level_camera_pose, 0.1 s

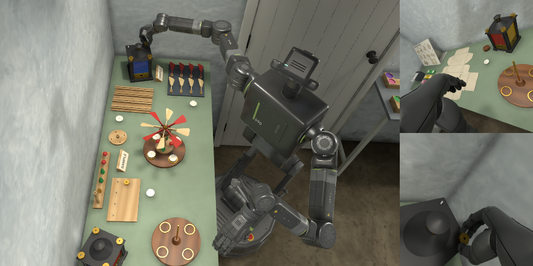R -158 1342 1533, 0 100 0, -72 0 70, 15, tips 14 32 124, 24 62 125, 5 62 124, -10 40 61, -21 40 55. L 223 1234 434, 0 100 0, 74 0 67, 96, tips 15 12 123, 21 -106 124, 4 -106 125, -13 -107 122, -28 -104 102. Base. Camera 1521, 8 81 57, 99 -10 0
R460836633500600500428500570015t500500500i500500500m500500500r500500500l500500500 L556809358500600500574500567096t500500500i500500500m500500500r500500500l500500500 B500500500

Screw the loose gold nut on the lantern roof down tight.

R460835633500600500467500595001t503520493i498490497m501492497r500500497l500500499
